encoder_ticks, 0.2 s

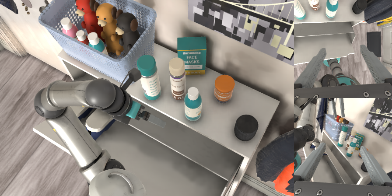R joints 64 35 -5 108 -48 84 -27, 295 -71 1604, -18 98 -11, 96 20 17, 80. L joints 33 134 26 104 -37 106 76, 189 272 1621, 40 2 -92, 67 -68 28, 80. Torso joints 518. Camera 203 -140 2555, -1 45 -89, 97 -21 -11
2773,2449,1987,3272,1497,3009,1743,80,2420,3578,2346,3235,1630,3254,2916,80,518

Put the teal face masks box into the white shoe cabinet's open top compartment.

2758,2451,1991,3281,1496,3008,1737,80,2428,3571,2340,3252,1628,3247,2922,80,541
